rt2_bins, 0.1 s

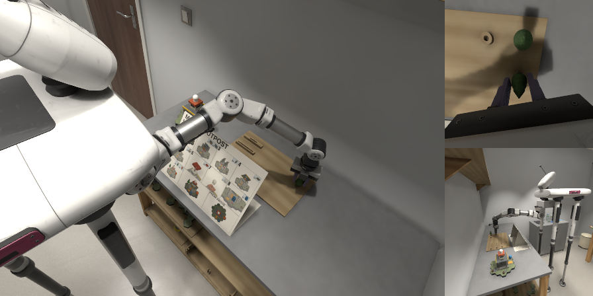R 826 -260 51, 8 2 -100, 37 -93 1, 35. Base. Camera 105 -461 931, 49 46 -74, 74 -67 7

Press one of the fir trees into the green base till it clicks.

0 128 128 128 128 128 128 187 128 128 128
